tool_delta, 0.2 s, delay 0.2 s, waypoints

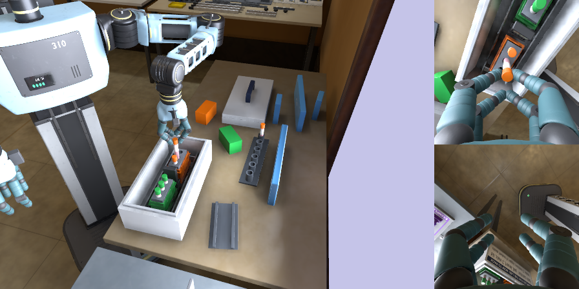R -466 545 427, 0 100 0, -56 0 83, 41, tips 19 -29 131, 19 29 131, -19 29 131, -19 -29 131. L -130 577 685, -2 100 0, -97 -2 -24, 10, tips 18 14 131, 19 -12 131, -19 -6 128, -19 5 128. Base. Camera 735, 0 66 75, 100 0 0

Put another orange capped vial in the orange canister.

R501500500501500500499i500500500m500500500r500500500 L500498518500500500490t500490497i500516493m500508496r500491496 B500500500
